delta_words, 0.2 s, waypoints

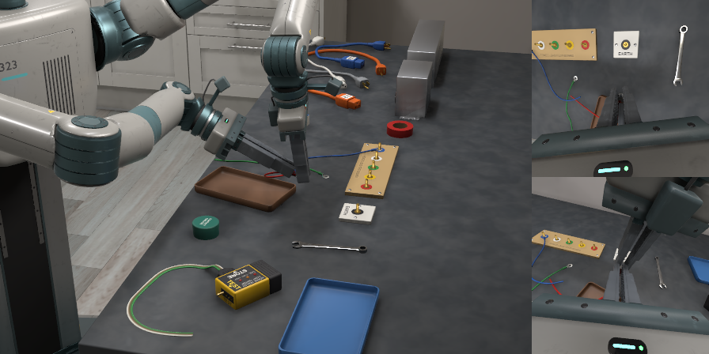R 31 766 1571, 86 49 -15, -16 -3 -99, 5. L 60 772 1561, 14 98 14, -8 15 -98, 12. Camera 855, -1 45 89, 100 2 0

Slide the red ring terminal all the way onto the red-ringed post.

R away 1 tipaway 1 close 5 L left 1 tipaway 0 open 18
